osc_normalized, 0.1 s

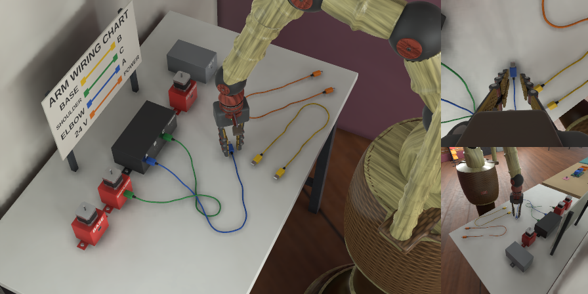R 535 184 856, -1 -1 -100, -47 -89 1, 27. Base. Camera -297 932 2338, 46 -39 -80, -66 -75 -1

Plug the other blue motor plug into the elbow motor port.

[-0.003, -0.003, -0.017, 0.000, 0.000, 0.000, 0.60, 0.000, 0.000, 0.000]
